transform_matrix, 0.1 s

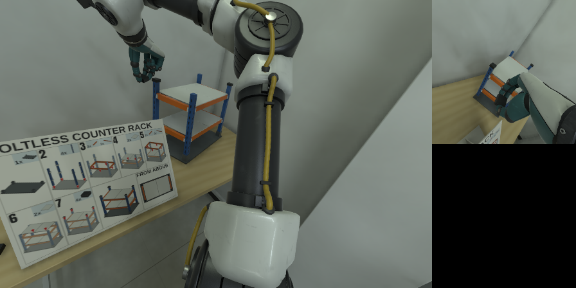R 449 -611 399, 15 -17 -97, -6 -98 17, 22, tips 15 28 124, 23 64 125, 6 64 125, -10 40 58, -21 38 54. Base. Head -76 29. Camera 111 -96 555, 10 -84 -53, -95 -24 19
matrix: 0.986 -0.064 0.155 0.449 -0.036 -0.984 -0.174 -0.611 0.163 0.166 -0.973 0.399; gripper: 0.022; thumb: 0.015 0.028 0.124; index: 0.023 0.064 0.125; middle: 0.006 0.064 0.125; ring: -0.010 0.040 0.058; little: -0.021 0.038 0.054
base: 0.000 0.000 0.000
head: -1.334 0.513

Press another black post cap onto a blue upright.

matrix: 0.986 -0.064 0.154 0.449 -0.036 -0.983 -0.179 -0.611 0.163 0.170 -0.972 0.399; gripper: 0.007; thumb: 0.017 0.046 0.118; index: 0.023 0.055 0.122; middle: 0.006 0.055 0.121; little: -0.020 0.038 0.055
base: -0.020 -0.017 -0.066
